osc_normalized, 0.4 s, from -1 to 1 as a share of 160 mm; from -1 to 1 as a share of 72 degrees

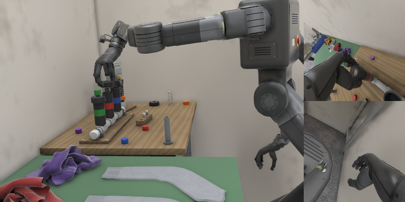R 59 -280 477, 0 0 -100, 100 0 0, 40, tips 15 20 124, 21 74 126, 4 75 125, -12 75 122, -28 77 109. L 562 304 995, 0 0 -100, -12 -99 0, 47, tips 15 -13 125, 24 -75 125, 6 -75 126, -10 -42 56, -22 -41 51. Base. Camera -281 1353 1180, 51 -84 -20, -86 -51 -6

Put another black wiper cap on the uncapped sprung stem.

[0.000, 0.000, 0.000, 0.000, 0.000, 0.000, 0.17, 0.000, 0.000, 0.000, 0.000, 0.000, 0.000, 0.000, 0.000, 0.000, 0.000, 0.000, 0.000, 0.000, 0.000, 0.000, 0.004, 0.010, -0.022, 0.000, 0.020, 0.001, 0.33, 0.000, 0.000, 0.000, 0.000, 0.000, 0.000, 0.000, 0.000, 0.000, 0.000, 0.000, 0.000, 0.000, 0.000, 0.000, 0.000, 0.000, 0.000]
